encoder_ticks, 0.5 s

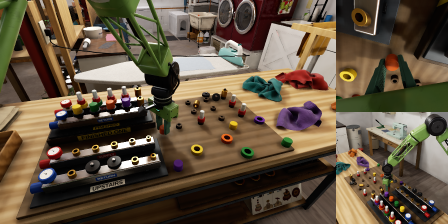R joints 11 35 106 0 39 22, 809 -139 895, -1 1 -100, 54 84 0, 29. Torso joints 552. Base. Camera 303 -268 1367, 79 17 -59, 21 -98 0
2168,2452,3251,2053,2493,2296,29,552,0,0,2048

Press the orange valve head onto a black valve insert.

2146,2348,3354,2053,2494,2319,20,552,0,0,2048
